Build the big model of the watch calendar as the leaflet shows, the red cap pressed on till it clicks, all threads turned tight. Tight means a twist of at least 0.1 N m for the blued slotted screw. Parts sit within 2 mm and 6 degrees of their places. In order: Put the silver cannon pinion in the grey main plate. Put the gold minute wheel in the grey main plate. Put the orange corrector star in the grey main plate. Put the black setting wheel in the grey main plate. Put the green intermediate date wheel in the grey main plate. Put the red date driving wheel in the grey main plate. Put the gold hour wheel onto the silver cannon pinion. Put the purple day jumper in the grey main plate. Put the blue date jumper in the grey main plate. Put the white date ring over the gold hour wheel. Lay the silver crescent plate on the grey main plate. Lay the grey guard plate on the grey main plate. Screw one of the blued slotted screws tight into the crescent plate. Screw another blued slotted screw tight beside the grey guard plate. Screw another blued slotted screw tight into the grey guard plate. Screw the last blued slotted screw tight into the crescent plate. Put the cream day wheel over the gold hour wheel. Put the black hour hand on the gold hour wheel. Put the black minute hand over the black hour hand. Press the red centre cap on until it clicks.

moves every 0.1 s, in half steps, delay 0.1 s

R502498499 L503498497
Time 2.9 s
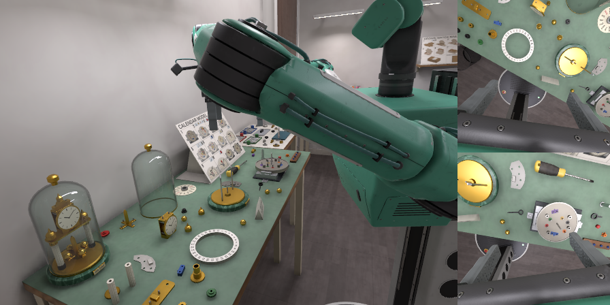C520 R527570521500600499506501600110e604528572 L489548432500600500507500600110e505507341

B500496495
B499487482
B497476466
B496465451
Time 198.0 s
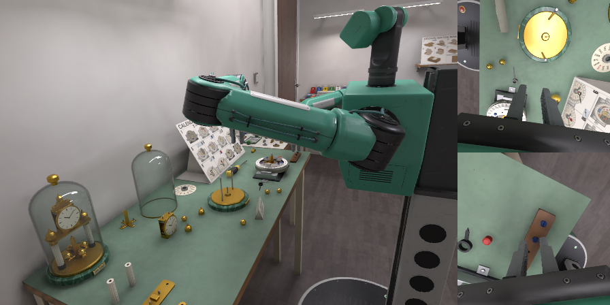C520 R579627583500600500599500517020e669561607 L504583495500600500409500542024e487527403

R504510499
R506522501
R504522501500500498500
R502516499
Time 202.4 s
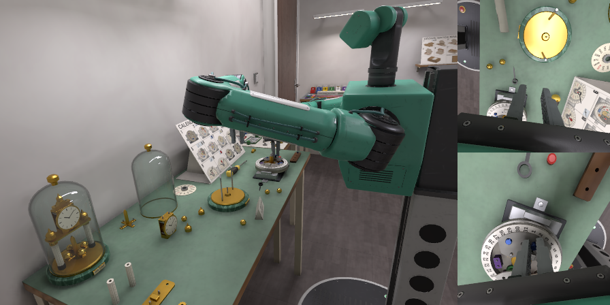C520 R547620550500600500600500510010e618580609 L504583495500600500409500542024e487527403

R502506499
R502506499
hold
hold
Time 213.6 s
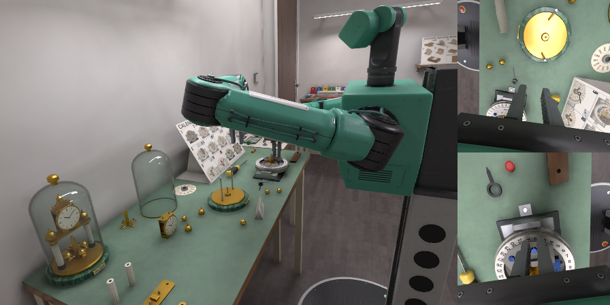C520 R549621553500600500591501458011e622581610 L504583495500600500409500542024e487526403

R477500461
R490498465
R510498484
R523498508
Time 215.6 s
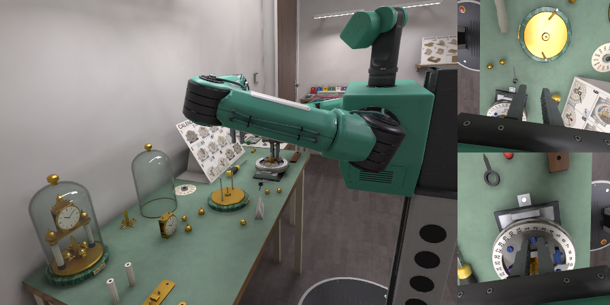C520 R547621548501600500591500458012e616582608 L504583495500600500409500542024e487527404

R526498529
R514498528
R497498512
R490498489
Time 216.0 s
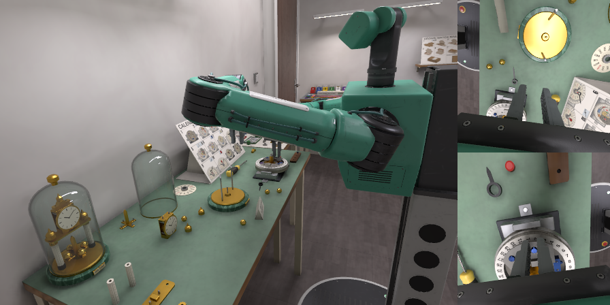C520 R549621553500600500591500458011e622580610 L504583495500600500409500542024e487527403

R492500473
R496500476
hold
hold
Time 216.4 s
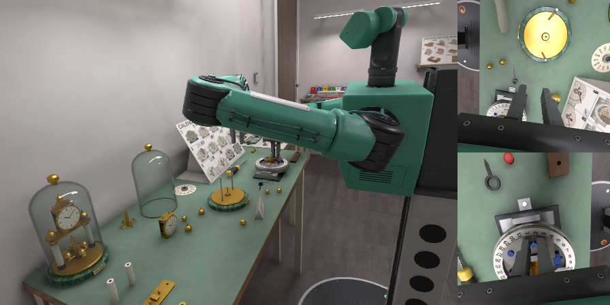C520 R547621549500600500591500458011e618582609 L503583495500600500409500542024e487527403

hold
R504498501
R505498503500496500500
R503498503500472500500
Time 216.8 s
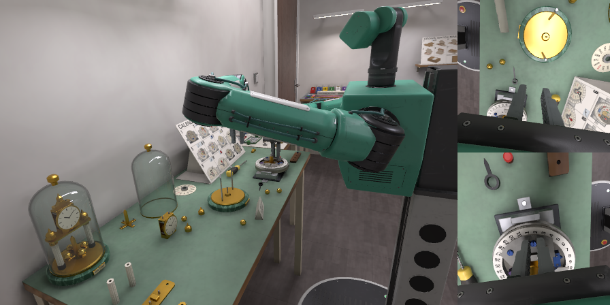C520 R548621550500600500591500458011e618582609 L504583495500600500409500542024e487527403

R502498500500444500500
R500500498500432500500
R499500498500436500500
R500498498500460500500
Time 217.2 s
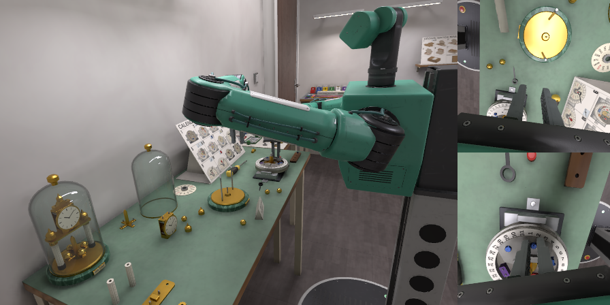C520 R548621550500600500600500491011e619581609 L504583495500600500409500542024e487527403

R501498496500486500489
hold
hold
hold
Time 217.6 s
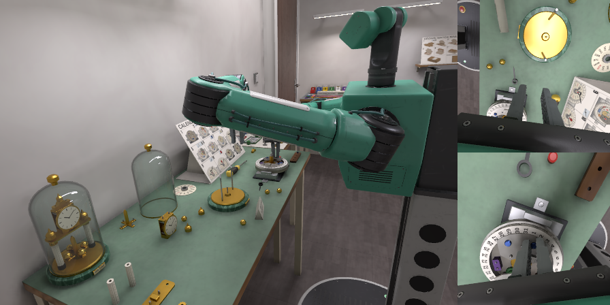C520 R547621550500600500600500509009e618581609 L504583495500600500409500542024e487527403

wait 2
R502498499500516500500
R502498499500532500500
R502498499500540500500
R502498499502540500500
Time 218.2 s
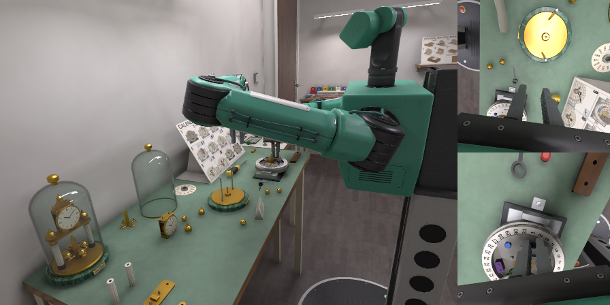C520 R547621550500600500600500498009e619581609 L504583495500600500409500542024e487527403

R502498499500540500500
R502498499500540498500
R502498499500530498500
R502498499500518500500
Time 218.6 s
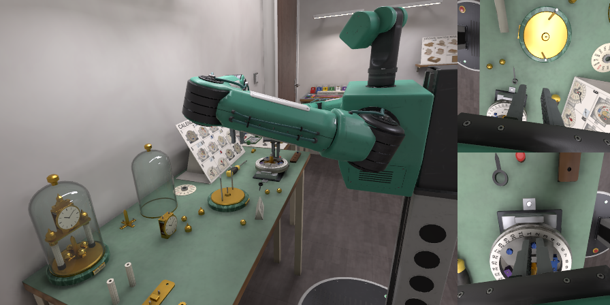C520 R548621550500600500595500468009e619582609 L504583495500600500409500542024e487527403

R500498498500492500500
hold
hold
hold
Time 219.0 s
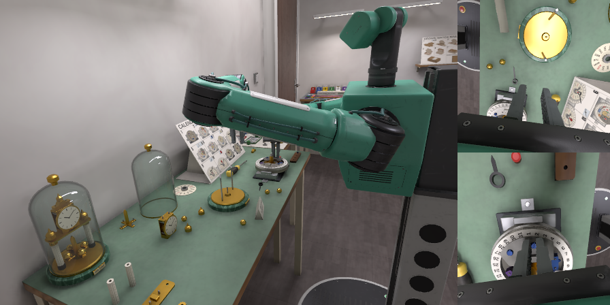C520 R548621550500600500595500467009e618582609 L504583495500600500409500542024e487527403

hold
R502498499501526502500
R502500499501554502500
R503500497500564500500
R503500497500564500500
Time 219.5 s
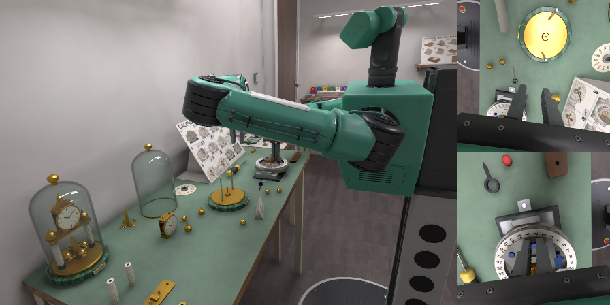C520 R548621550499600500587501450009e619582609 L504583495500600500409500542024e487527403

R503500497500564500500
R503500497500560500500
R504500499500538498500
hold
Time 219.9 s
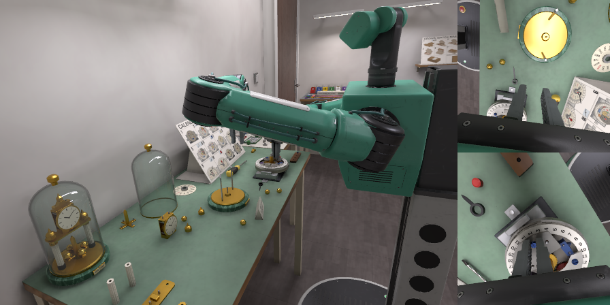C520 R548621550499600500555500416009e619584608 L504583495500600500409500542024e487527403

R502500499
hold
R502500499500500500510
R502500499500500500504
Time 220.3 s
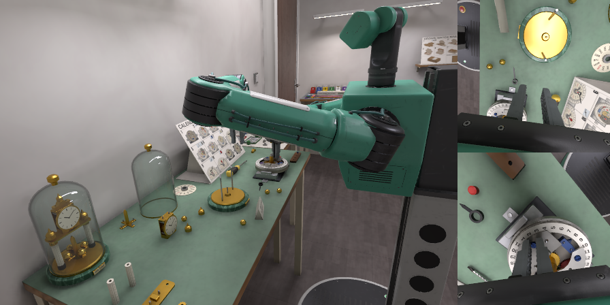C520 R548621550500600500550500413009e619584608 L504583495500600500409500542024e487527403

R502496499
R500478498
R504456501502496500500
R517442516502482500500
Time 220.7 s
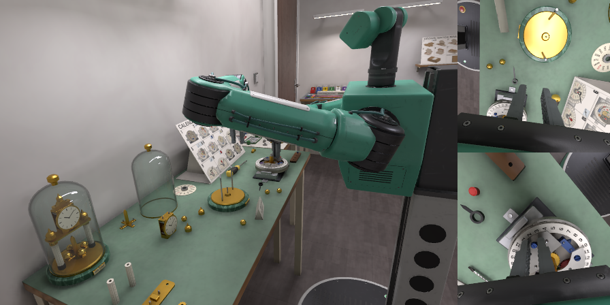C520 R548619550500600500549500413013e618584608 L504583496500600500409500542024e487527403

R534440537500466500507
R555458561500450500500
R571482579500438500500
R577502587500432498500
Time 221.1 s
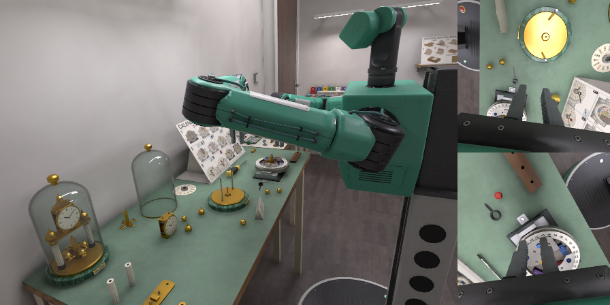C520 R555609558499600500569501427020e628576611 L504583495500600500409500542024e487527403

R575512587500430498500
R574524584500430500500
R570536581500432500500
R563550571500434500500
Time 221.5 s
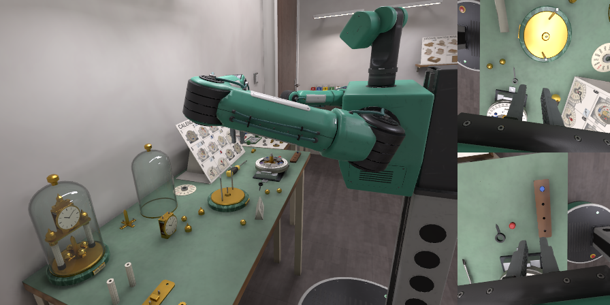C520 R571611577499600500595501470020e658566610 L504583496500600500409500542024e487527403

R550558556500440500500
R531556534502458500500
R515546514502474500500
R505524503
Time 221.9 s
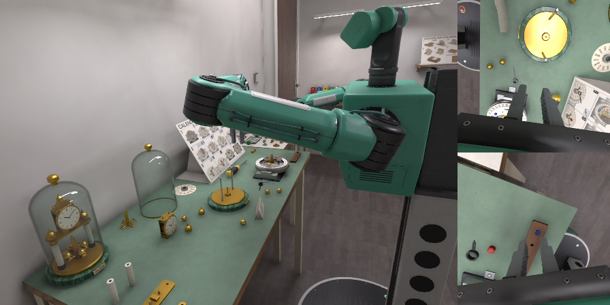C520 R582624590499600499599501511020e674558606 L504583495500600500409500542024e487527403

R502506499
hold
hold
hold
hold
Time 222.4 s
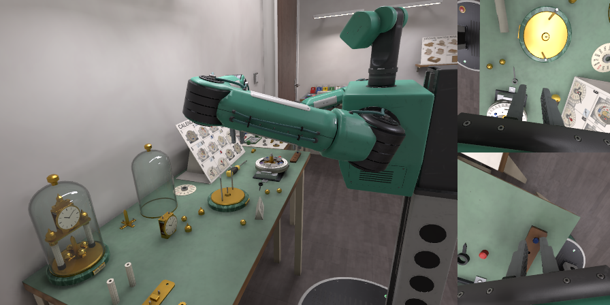C520 R582627591499600500599501516020e674558605 L504583495500600500409500542024e487527403

R499498496
hold
hold
R500496498
hold
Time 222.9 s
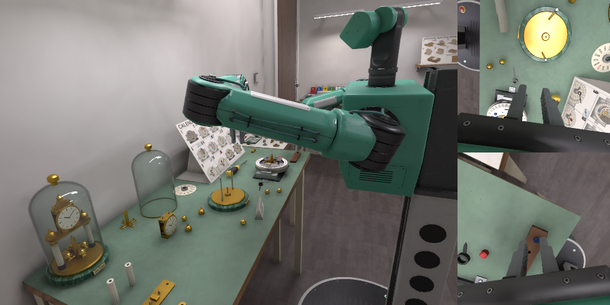C520 R582627591499600500599501516020e674558605 L504583495500600500409500542024e487527403

R500500498 L499496498500500500517
R504512499500498498500 L485484501500504500500
R508522500 L468476504502508500500
R506522500 L437488511502516500500
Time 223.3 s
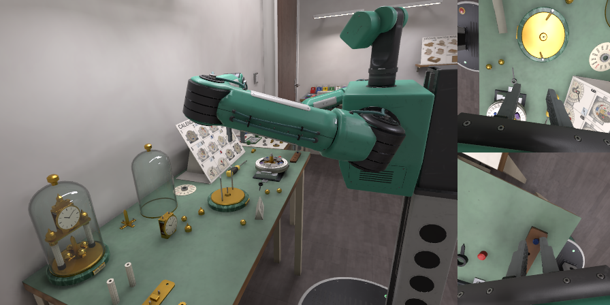C520 R583629591500600500598500517020e674558606 L501581496500600500410500544041e487527404

R504518499 L409510517500524500500
R500510498 L392532519500528500500
R500504498 L390546520500530502500
L394554521501532502500e494538533
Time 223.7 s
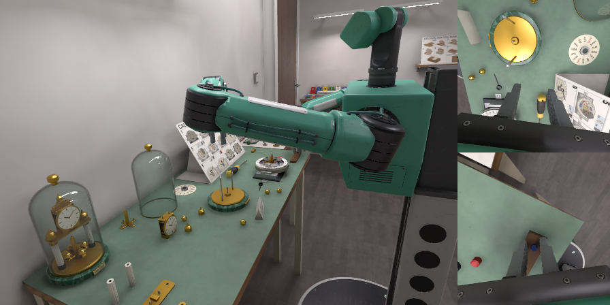C520 R583633591500600500599500517020e673559606 L481585500501600500420501559041e485531406

R501498496500500500480 L398562520502532500500
L401570517501532502500
R500498498 L407580516500532502500
L418590517501532502500
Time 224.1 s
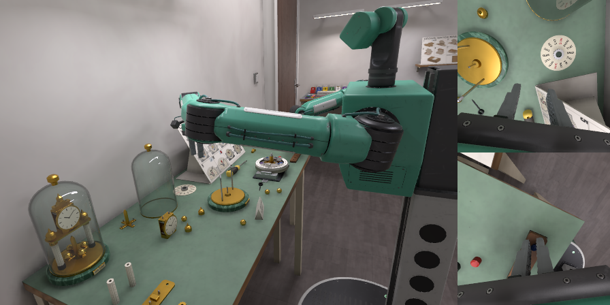C520 R583633591500600500599500517010e673559606 L459599505501600500436501577041e484541413

L429596513501532502500
L446600509501530502500
R500494498 L464598505501526502500
R501478496 L481580501502518500500
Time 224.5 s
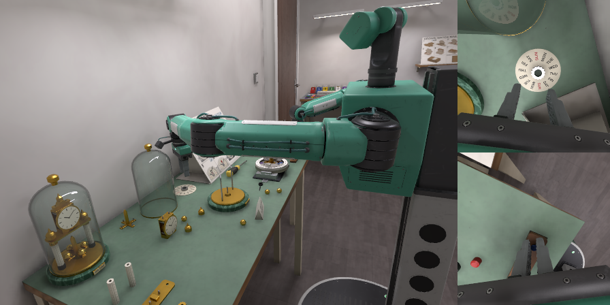C520 R583633591500600500598500517010e673559606 L445620508501600500455500589041e484554422

R496458493500498500500 L494554500500510500500
R474442481500486500500 L500526498500504502500
R449436465500470500500
R426442449500454500500e406546528
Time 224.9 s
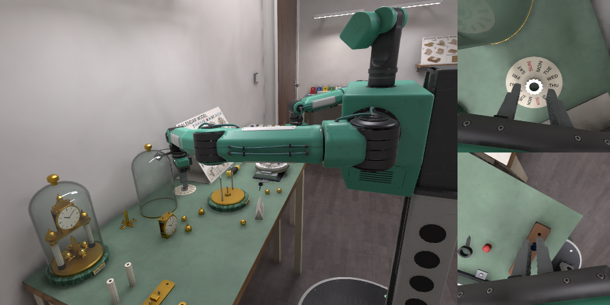C520 R577621587500600500596500528010e668562607 L444630508500600500461500592041e485561425

R413454437500444500500e382552528
R409464428500440500500
R411474420500440500500
R415476417500440502500
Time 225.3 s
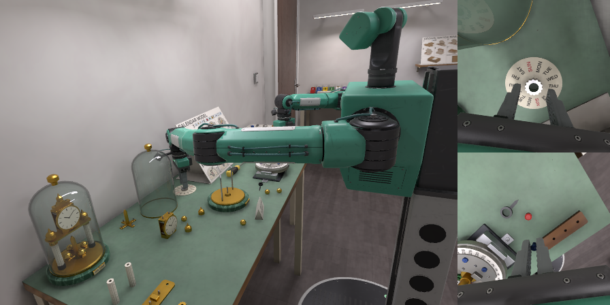C520 R560614575501600500578500562010e649570612 L443630508500600500461500592041e485561425

R419480412500438502500
R422484407500438500500e362520482
R427488404500440500500e369498478
R432492399500440502500e379476474
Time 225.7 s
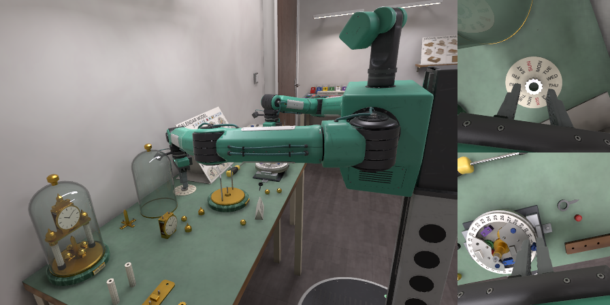C520 R541610553501600500537500593010e612576609 L443630508500600500461500592041e485561425

R441498399500444502500e388480468
R457510407500462502500e408500465
R474522423498482501500e432516467
R490532456
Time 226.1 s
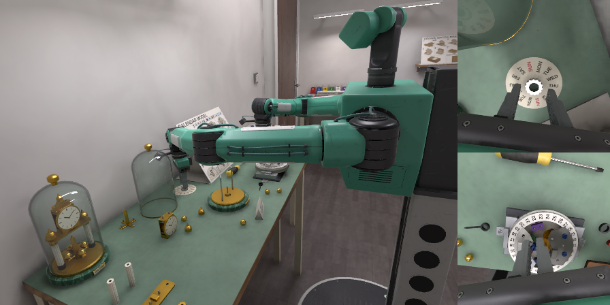C520 R530612534500600500508500600010e592575602 L443630508500600500461500592041e485561425

R499534485500500500500
R502522499
L502498499
hold
